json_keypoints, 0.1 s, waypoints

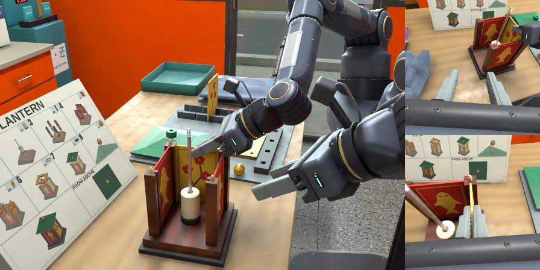R 536 259 174, 81 -14 -57, -18 -98 0, 3. L 411 521 270, 66 -43 -62, -54 -84 0, 44. Base. Camera 480 995 582, 5 -89 -45, -100 -6 -1
{"right": {"points": [439.1, 276.9, 242.5, 537.8, 270.6, 173.7, 533.8, 248.3, 173.6]}, "left": {"points": [331.3, 572.7, 343.6, 393.3, 494.3, 269.9, 428.2, 548.4, 269.7]}, "base": [0.0, 0.0, 0.000]}

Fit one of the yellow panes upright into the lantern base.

{"right": {"points": [439.6, 275.9, 240.9, 539.5, 280.0, 171.3, 532.3, 238.3, 171.3]}, "left": {"points": [331.7, 573.2, 343.2, 393.7, 494.9, 269.4, 428.6, 549.0, 269.3]}, "base": [0.0, 0.1, 0.000]}
